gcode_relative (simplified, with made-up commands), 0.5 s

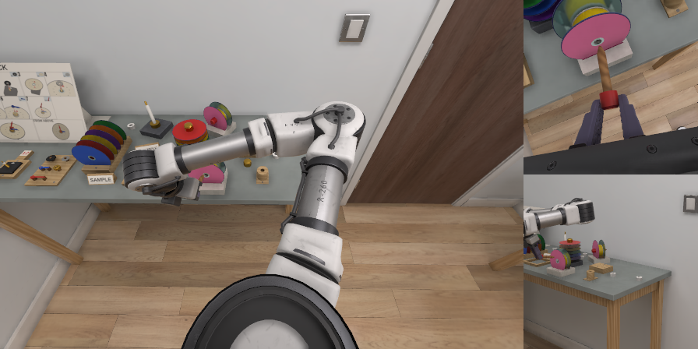R 589 237 111, 41 -5 -91, -11 -99 0, 23. Base. Camera 247 7 619, 65 5 -76, 8 -100 0

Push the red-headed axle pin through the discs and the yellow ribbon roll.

G91 G1 X4.1 Y-1.3 Z-38.8 A-0.7 B-8.0 C7.9 S0.3
